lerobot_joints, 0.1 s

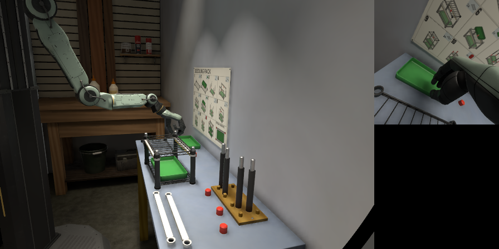R joints -41 18 71 -23 -48 33, 599 396 83, 14 5 -99, 94 30 15, 15, tips 20 39 148, 31 72 150, 8 74 149, -13 48 79. Torso joints 759. Base. Camera 803 -1016 476, -9 97 -23, 99 10 2
{"j1.pos": -41.2, "j2.pos": 17.7, "j3.pos": 70.8, "j4.pos": -22.8, "j5.pos": -47.6, "j6.pos": 33.0, "grip.pos": 13, "thumb_x.pos": 19.8, "thumb_y.pos": 39.2, "thumb_z.pos": 148.1, "index_x.pos": 30.7, "index_y.pos": 72.3, "index_z.pos": 149.7, "middle_x.pos": 8.0, "middle_y.pos": 73.5, "middle_z.pos": 149.5, "ring_x.pos": -13.3, "ring_y.pos": 48.5, "ring_z.pos": 79.0, "t1.pos": 759.1, "forward.pos": 0.0, "left.pos": 0.0, "turn_left.pos": 0.0}

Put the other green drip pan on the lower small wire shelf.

{"j1.pos": -41.7, "j2.pos": 19.3, "j3.pos": 66.2, "j4.pos": -21.9, "j5.pos": -43.3, "j6.pos": 30.9, "grip.pos": 8, "thumb_x.pos": 19.8, "thumb_y.pos": 45.2, "thumb_z.pos": 147.1, "index_x.pos": 29.7, "index_y.pos": 69.3, "index_z.pos": 148.7, "middle_x.pos": 8.0, "middle_y.pos": 71.5, "middle_z.pos": 148.5, "ring_x.pos": -13.3, "ring_y.pos": 48.4, "ring_z.pos": 78.3, "t1.pos": 759.2, "forward.pos": 0.2, "left.pos": 0.1, "turn_left.pos": 0.0}
